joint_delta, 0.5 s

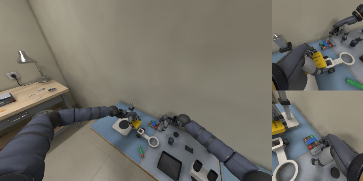R joints 50 27 -63 81 51 -52 38, 605 -45 60, -15 30 -94, 96 27 -6, 40, tips 15 9 124, 15 84 125, 6 43 75, -10 40 66, -21 39 60. L joints 66 50 -92 88 102 -24 11, 560 139 80, -19 -51 -84, -93 36 -1, 42, tips 16 -10 125, 15 -89 127, 6 -45 63, -10 -43 56, -22 -42 51. Torso joints 705. Camera 135 24 676, 80 23 -55, 27 -96 0

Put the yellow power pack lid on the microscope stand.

R534477450494456518384500t500500500i500501500m500500500r500500500l500500500 L410534608382684404214485t501487499i502514500m500500500r500500500l500500500
